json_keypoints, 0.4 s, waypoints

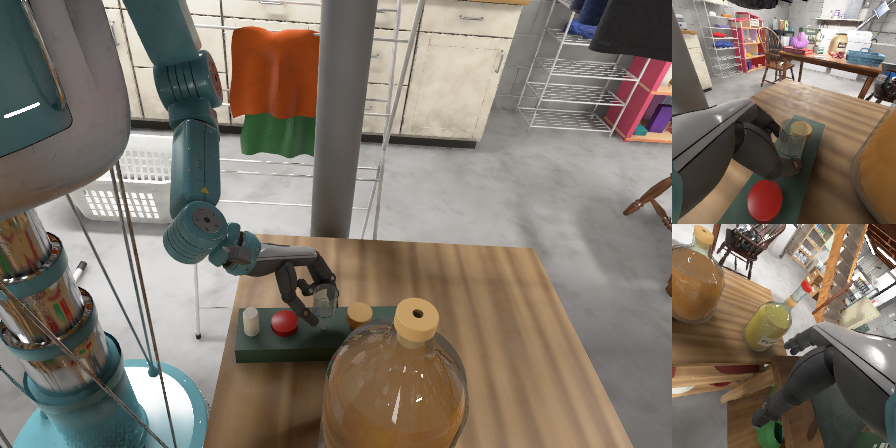R 385 -140 335, 0 0 -100, 100 0 0, 96, tips 15 -12 123, 21 106 124, 4 106 125. L 404 265 75, 70 0 -71, 0 -100 0, 17, tips 15 -24 124, 15 -68 125, 7 -43 68. Base. Camera 682 -91 622, -46 61 -64, 76 65 7
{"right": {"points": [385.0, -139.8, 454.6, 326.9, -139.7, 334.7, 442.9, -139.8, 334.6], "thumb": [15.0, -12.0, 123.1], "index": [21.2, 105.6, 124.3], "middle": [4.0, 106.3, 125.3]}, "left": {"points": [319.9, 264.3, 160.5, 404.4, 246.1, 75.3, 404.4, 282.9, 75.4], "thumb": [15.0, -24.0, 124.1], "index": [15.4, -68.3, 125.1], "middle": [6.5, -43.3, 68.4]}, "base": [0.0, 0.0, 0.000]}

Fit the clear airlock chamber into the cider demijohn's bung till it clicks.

{"left": {"points": [344.4, 252.2, 245.8, 428.9, 241.2, 160.6, 429.0, 263.5, 160.7], "thumb": [16.1, -38.0, 120.1], "index": [17.3, -53.6, 120.9], "middle": [6.5, -43.3, 64.6]}, "base": [-0.1, -0.1, 0.000]}
